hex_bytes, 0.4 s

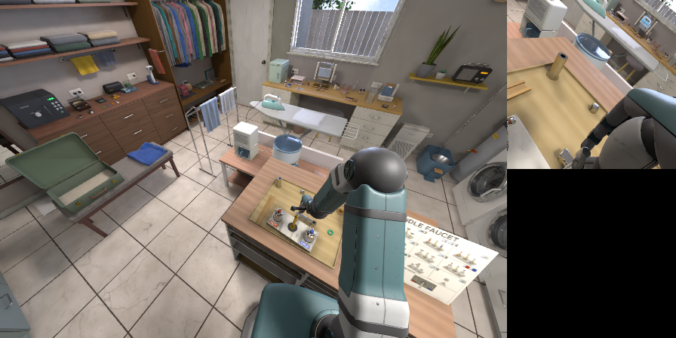R 247 782 468, -12 99 4, 30 0 96, 2, tips 15 34 124, 16 57 125, 7 45 63. Base. Camera 941, 0 71 70, 100 0 0

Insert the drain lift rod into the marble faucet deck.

7F5814842800800800FFF800800800800800800800800800800800800
